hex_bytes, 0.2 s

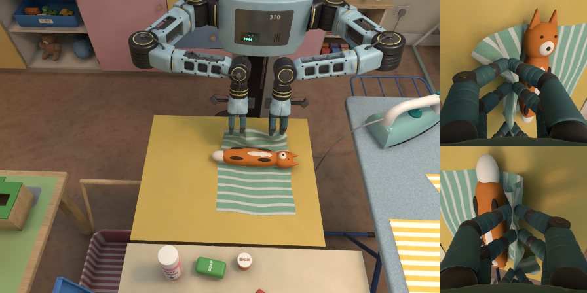R 55 927 735, -2 95 -31, 5 31 95, 0, tips 18 -7 130, 19 8 131, -19 13 131, -19 -1 129. L 191 926 728, -1 95 -31, -5 -31 -95, 0, tips 19 -2 130, 19 -12 131, -19 -10 131, -19 5 132. Base. Camera 1795, 0 81 58, 100 0 0

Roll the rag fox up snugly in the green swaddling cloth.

7FE6668B29C5802801FFB8008008008008008008008008008008008007FD9A18AB62D7F67FCFFF800800800800800800800800800800800800800800800
